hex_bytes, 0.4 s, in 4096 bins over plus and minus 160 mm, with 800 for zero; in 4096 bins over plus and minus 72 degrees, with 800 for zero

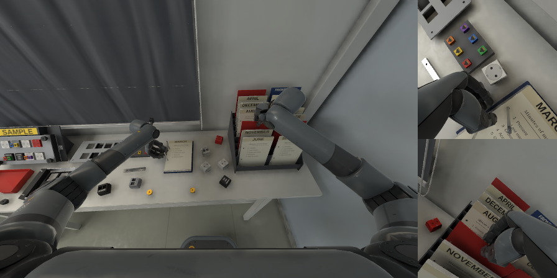R 232 457 476, 1 100 2, -4 -2 100, 0, tips 17 43 123, 24 55 125, 6 54 124, -13 53 121. L -264 676 466, 67 74 4, 74 -67 4, 15, tips 17 -31 124, 25 -62 124, 6 -62 125, -14 -62 121. Base. Head 0 50. Camera 721, 0 77 64, 100 0 0

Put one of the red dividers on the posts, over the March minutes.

7FF88B45283A805800FFF8008008007F57EF7F28008008008008008007F88976A96988017FEDA5800800800800800800800800800800800800800800800800800
